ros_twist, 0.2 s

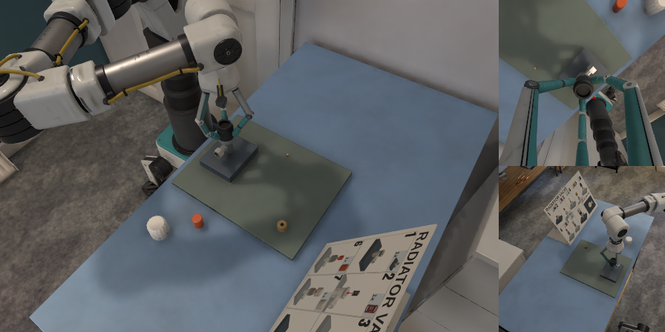R 410 -242 122, 0 0 -100, -98 -21 0, 32, tips 0 -20 198, 21 13 199, -19 12 199. Base. Camera 817 -674 779, -37 46 -81, 82 57 -5

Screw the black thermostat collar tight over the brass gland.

twist: {linear: {x: 0.001, y: -0.010, z: -0.001}, angular: {x: 0.00, y: 0.00, z: -2.00}}
gripper: {position: 0.017}
thumb: {thumb_x: 0.000, thumb_y: 0.000, thumb_z: 0.000}
index: {index_x: 0.000, index_y: 0.000, index_z: 0.000}
middle: {middle_x: 0.000, middle_y: 0.000, middle_z: 0.000}
cmd_vel: {linear: {x: 0.000, y: 0.000}, angular: {z: 0.00}}
